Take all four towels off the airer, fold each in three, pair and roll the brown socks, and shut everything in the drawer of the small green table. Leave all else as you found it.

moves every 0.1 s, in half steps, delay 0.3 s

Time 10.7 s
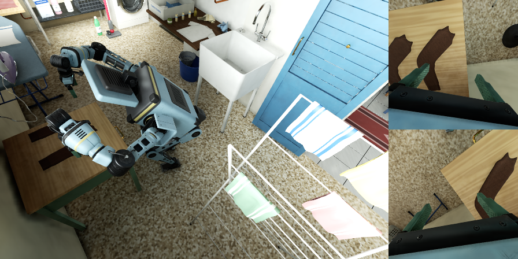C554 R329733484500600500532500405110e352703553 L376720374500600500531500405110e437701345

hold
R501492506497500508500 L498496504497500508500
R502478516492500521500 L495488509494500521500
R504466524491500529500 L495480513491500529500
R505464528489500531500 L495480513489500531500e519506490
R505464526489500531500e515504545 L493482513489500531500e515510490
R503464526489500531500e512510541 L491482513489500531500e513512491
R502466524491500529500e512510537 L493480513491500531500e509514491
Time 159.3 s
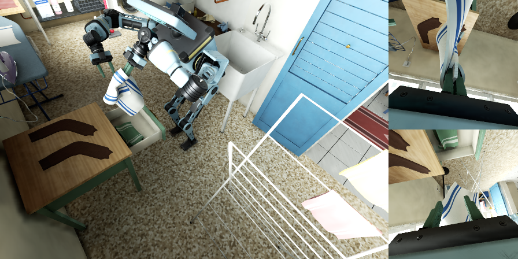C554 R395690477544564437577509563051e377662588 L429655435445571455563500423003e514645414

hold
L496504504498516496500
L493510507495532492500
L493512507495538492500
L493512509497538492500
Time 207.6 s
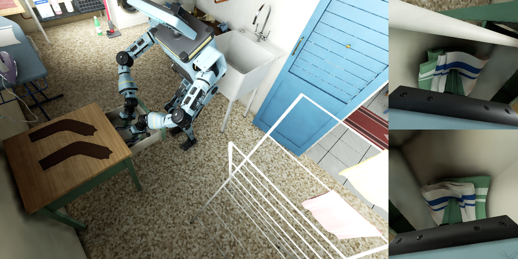C554 R395804466470586458567550555000e396714551 L415804442453586480433450445000e502717428

R489502491 L489502491
R491502493500500500500 L489502493
R491502493 L491502495
R493502495 L495502494
hold
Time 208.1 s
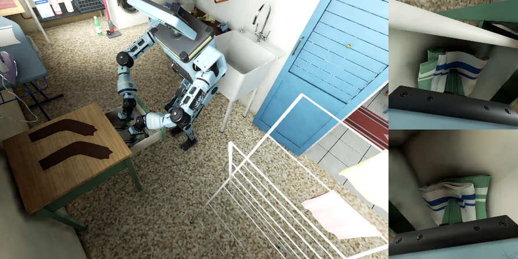C554 R393804464471586458568550554000e397714549 L413804440454586479433451445000e501717429

hold
hold
R494502497 L493502495
R489502491 L489502491498500500500
R487502489 L487500489498500502500
R489502489500500502500 L487502491
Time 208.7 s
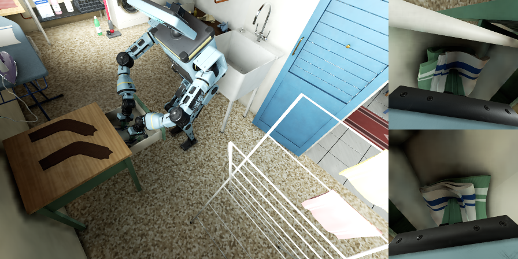C554 R392804463471586458568550554000e397714549 L412804439453586479433450445000e500717429

R489500491 L487502491
R489502491 L489502489
R487502489498500500500 L489500489498500502500
R489502489 L487500489
R489502491498500502500 L487502491
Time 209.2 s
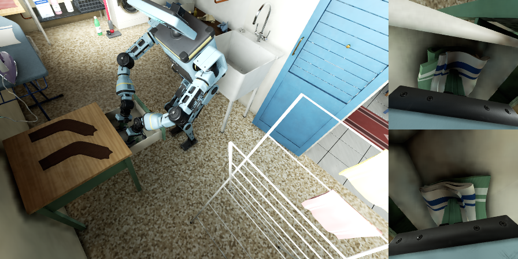C554 R389804460470586458567550555000e399714547 L409804437453586479433450445000e498717431

R489502491 L489502491
L493502495
hold
hold
hold
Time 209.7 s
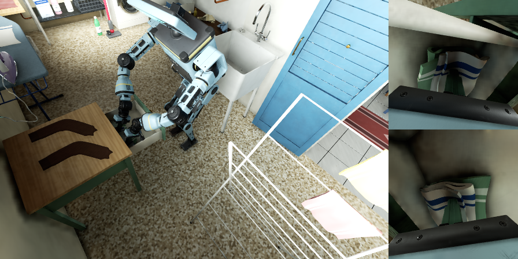C554 R386804458469585457567552554000e400714545 L406804434452585478434449446000e496717432

R513472511 L513472511
R527444523500500500510 L529442523500502500510
R527426525500500500506e455454533 L531424523500500502506e531462454
R523420524500500500508e459450526 L528422517500500500506
R518418522e463450526 L526420513
R518420522502500498505 L526420513500500500504
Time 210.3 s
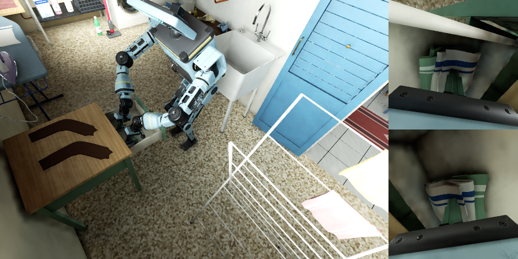C554 R389798460469585457566552554000e396711548 L408798436452585478433448446002e499714428

R518418522 L524418514
R518418522500500500504 L526418513500500500503
R518418522 L526420513
R516422520e482454518 L525422509e516458478
R508438517494506499500e484466522 L525438491488496503500e514466482
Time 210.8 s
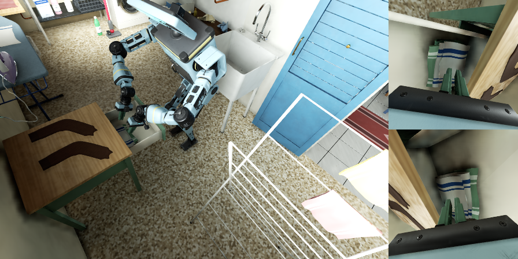C554 R394776467469585457567551554008e386698556 L416776440451584478434448446009e506703418

R496458517488512497504 L523456471475494509503
R492468515485514495500 L522464461469494511500
R490468515485514495500 L520460460467494511500
R490468515485514495500 L524460459467492511500
R490466515485514495505 L524460461467492511504
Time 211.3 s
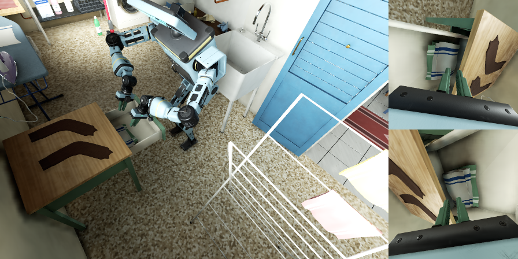C554 R397759472468583454569554549016e381690563 L423759439449581469437441450015e512695413

R490466515483514496500 L522460461467492511500
R490468515483514496500 L522460461467492511500e508488495
R490468515485514495500 L524460461467492511500
R492468515486514497504 L524458461467494511503
R492468515486514497500 L524460461469494511500
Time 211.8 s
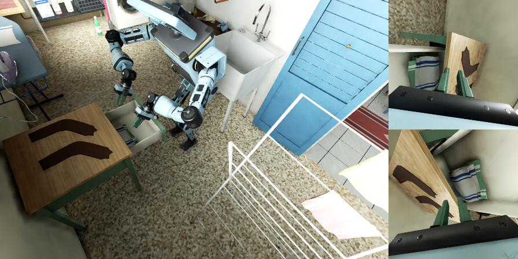C554 R394749476465577447577556531021e379689572 L429747429444561444447422467019e516693411

R490468515485514495500 L524458463467492511500
R490466515483514496500e497492526 L525458465467492511500
R490466517483514496505 L525458465467492511503
R490466515485514495500 L525458465467492511500
R490470515485514495500 L527458467469492509500e512488495
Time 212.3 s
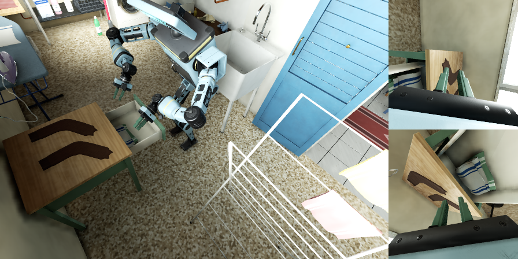C554 R392740481460571442582556513025e378689580 L435736418443535426458410490022e520691409

R493474509487510495500 L531466471470490499500e506486495
R496482504489506493500 L536476476473486489500
R498484500489506491500 L538480480474482485500
R498484502489506491503 L538480482474482483500e504502500
R498484502489504493500 L536482482474482483500e512514501
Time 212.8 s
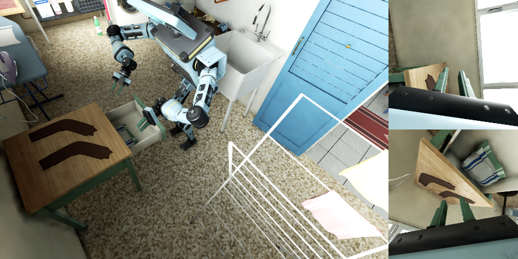C554 R389732485456564437585553495030e378688587 L443725409447507415464408514025e523689408

R498484500489504493500 L536480482474482483500e528530501
R498486500491504491500 L538478482472482483500e547552505
R498486502491504491500 L540480482472482483500e555560510
R498484502489506493500 L540480482474482483500e552552513
R498484500489506491503 L539478484474482481503e545540511
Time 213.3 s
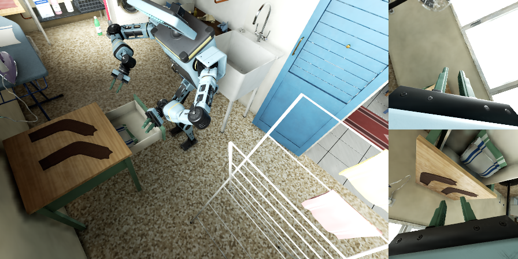C554 R389728485457561433588546486033e378689591 L453720404462493408447420528025e526691408

R498484500489504491500 L539478484472484481500e541530510
R498484500489504493500 L539478484472484483500e537522508
R500486502489504493500 L537480486472484483500e533514507
R498484502489506491500 L537480486474482483500e531510507
R496484502489506491500 L537478486474482483500e531506505
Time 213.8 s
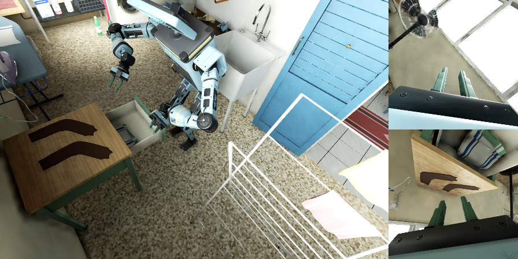C554 R388723485459558429590536478036e378689594 L463714399474475407429439536028e539704411

R498484500491504491503 L537478484474484483500e530500503
R498484500491504491500 L537478486472484483500e530496501
R498482500489506493500 L537478486472482483500e528494501
R498486502489506493500 L535480486474482483500e530496503
R498484502489504491500 L535480486474484483500e535496506
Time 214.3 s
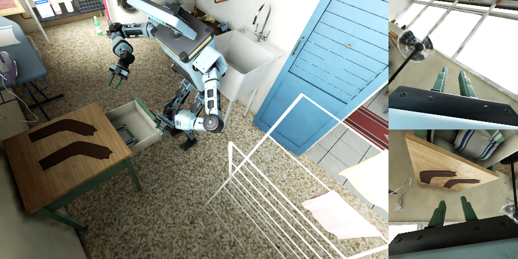C554 R388719486460554426592527471039e379689597 L473708395483456412415461536028e548706412

R498484502489504491500 L535478488474484483500e537496506
R498484502489504493504 L535478488474482483500e535496506
R498486502491506493500 L535480486474482483500e535494506
R496484500489506491500 L535480486474484483500e535492508
R498484500489504491500 L535480488474484483500e535490508
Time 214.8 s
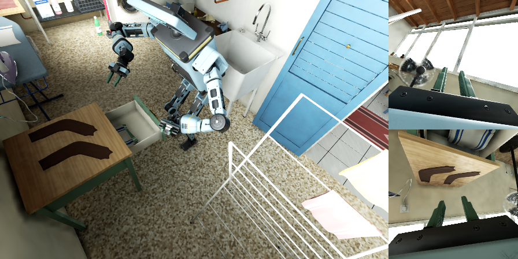C554 R387715486461549422592516464039e379689600 L483702392488438423406483528028e557704413

R498484502489504491500 L533480489474484483503e535490508
R498484502489504491500 L533480489474482483500e533488507
R498486502491504493500 L531482491476484484500e529488507
R498490500496504496500 L519488494485490490500
R500496500498502498500
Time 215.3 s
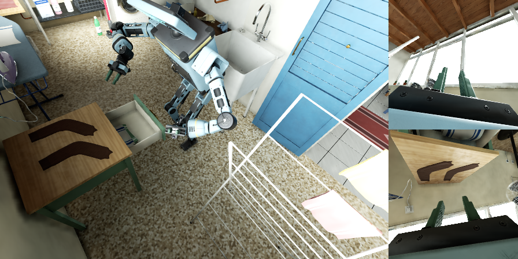C554 R387710487461545419591505459043e380690603 L493697388488423438401505514031e567702415

hold
hold
hold
hold
B500500503
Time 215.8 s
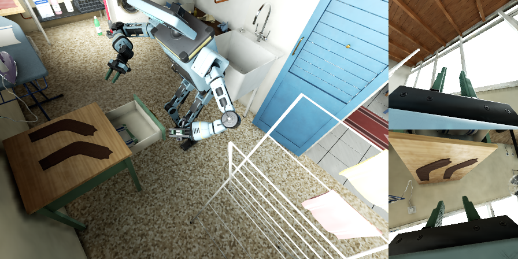C554 R386708487461542418590500457043e380690603 L497694387486417446401514505031e571700416

B500500511
B501500523
B501500536
B501500548
L502500500498500500500 B502500557
L502500500 B502501565
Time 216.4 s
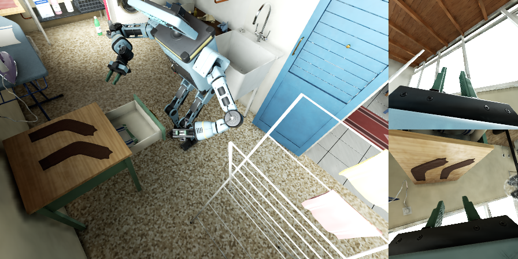C554 R389708481465542417592500461043e378690599 L504694386488417445401514500031e575700418

B502501571
B502500575
B502500577
B502500577
B502501574
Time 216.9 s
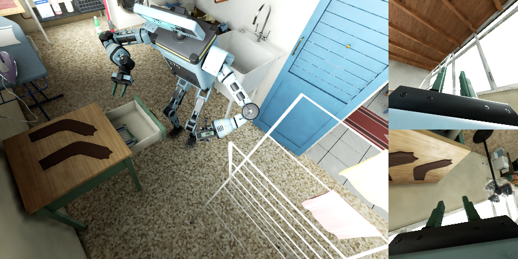C554 R408708453485543411599500484043e370690567 L542694388501417445404514477031e602700434

B502501569
B502500563
B502500555
R498500500 B501500545
B501500534
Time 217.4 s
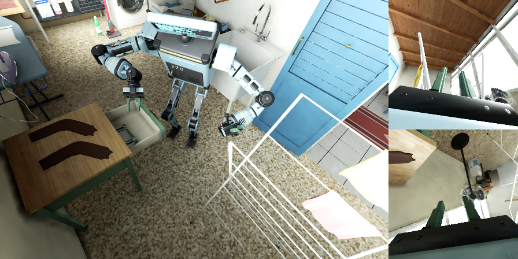C554 R437708427510543410599500511043e369690526 L584694401516417447414514452031e629700462

B500500522
B500500510
hold
hold
hold
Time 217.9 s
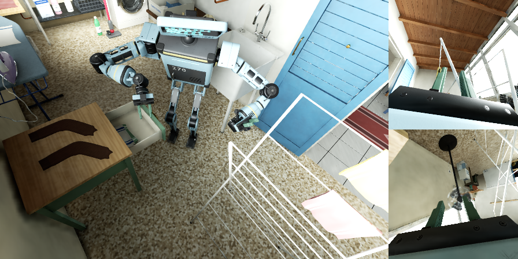C554 R454708417522543412597500524043e374690503 L603694412523417450421514440031e641700481

hold
L538498502
L575496502
L591494505
L591494505
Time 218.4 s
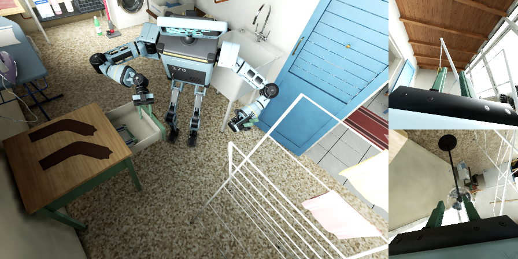C554 R454708417522542412597500524043e374690503 L603694412523417450421513441031e641700481

L591494503500498498500
L586492499498498498500
L574490474
L561484447498500498500
L553482434498500498500
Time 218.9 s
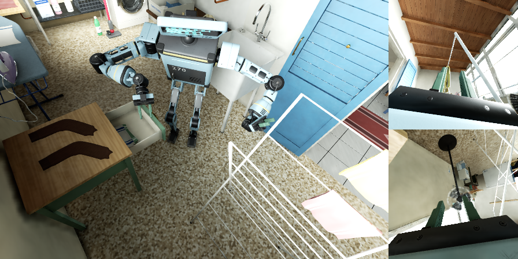C554 R454708417522542412597500525043e374690503 L628693412522416451421514440031e647690489

L550484436498500498500
L530490461
L510498485
L500500498
hold
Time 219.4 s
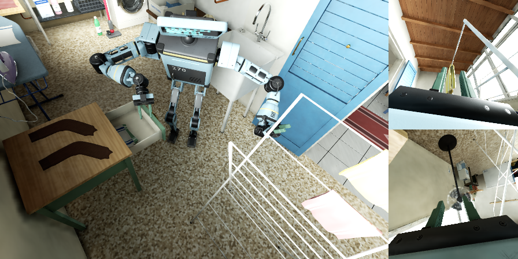C554 R454708417522543412597500524043e374690503 L643689399521414453422514440031e646691487

hold
hold
hold
L498500498
hold
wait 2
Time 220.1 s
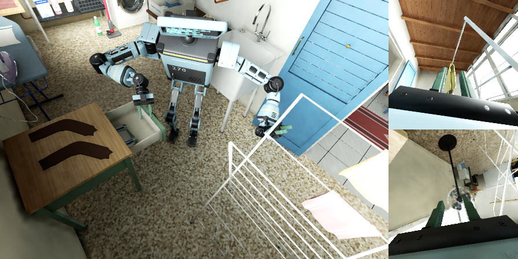C554 R454708417522542412597500524043e374690503 L644689398521414453421514440031e646691486

B501501500
B506506500
B512512500
B519518500
B524524500
B529529500
B532532500
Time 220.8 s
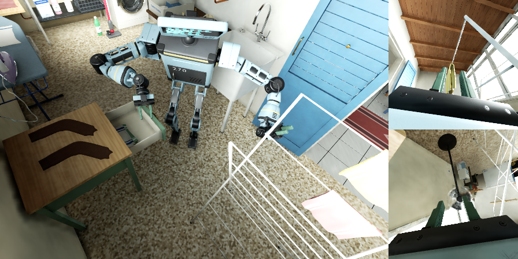C554 R455708415522542412597500524043e376690500 L645688396521414453421514440031e648691483

B534534501
B535535501
B535535500
B534533500
B531531500
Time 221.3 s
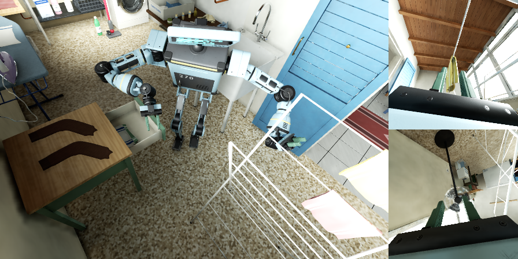C554 R468708396522543412597500525043e388690482 L658689377521414453422514440031e660691465

B527528500
B523523500
B518517501
B512511501
B505505500
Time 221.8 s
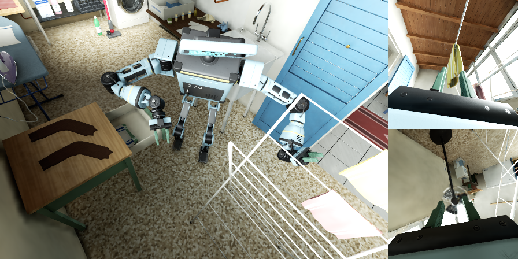C554 R482709375522543412597500525043e402690461 L672689356521414453422514440031e674691444

hold
L498498504
hold
hold
hold
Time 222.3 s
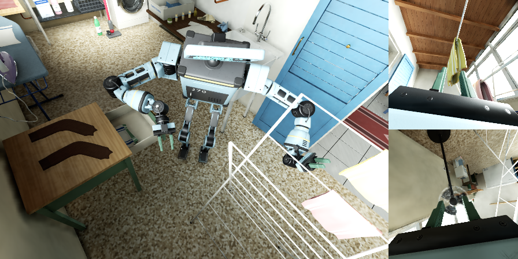C554 R487708369522543412597500525043e407690454 L676689350521414453422514440031e678691438

hold
hold
L499474488
L498448476
L497436470
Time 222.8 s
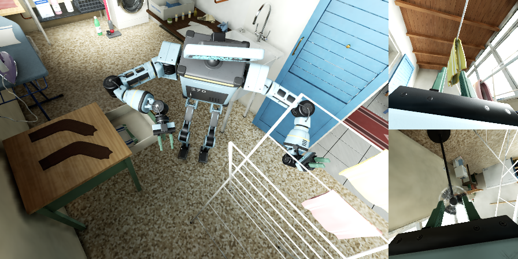C554 R486708369522542412597500525043e407690454 L676689350521414453422514440031e678691438

L495436470
L495438472
L497442472
L505464475500502500500
L512486479
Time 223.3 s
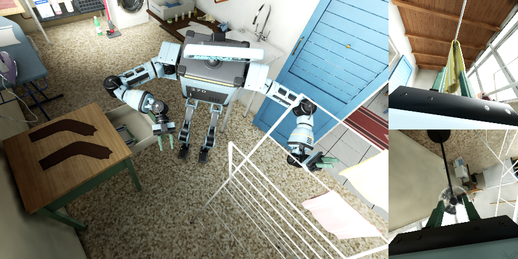C554 R486708369522542412597500525043e407690454 L675675344521414453422514439031e679688438

L516498482
L516500482
L516500482
L514500480
L516498480
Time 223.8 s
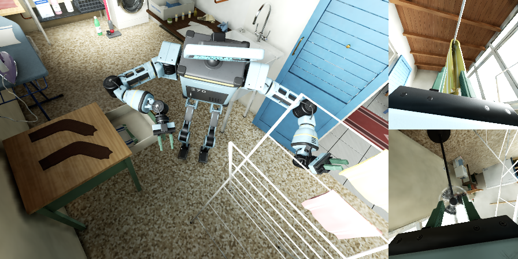C554 R486708369522543412597500525043e407690454 L677668338520414453421514440031e678688436

L516498480
L514500482
L514500482
L516498480
L516498480
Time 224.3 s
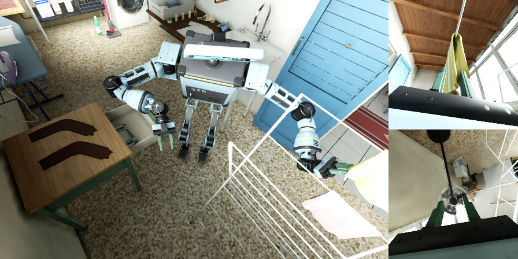C554 R486708369522543412597500525043e407690454 L681668333520414453421514440031e676690432

L516498480
L514498482
L509498489
L504500496
hold
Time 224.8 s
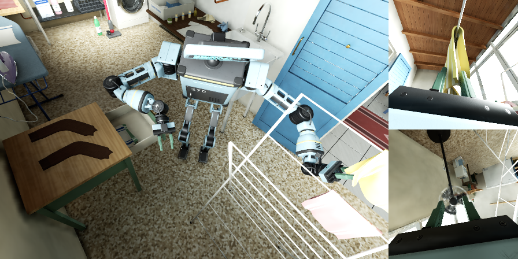C554 R486708369522543412597500525043e407690454 L686667327520414453421514440031e673693428

hold
hold
hold
L500500502
hold
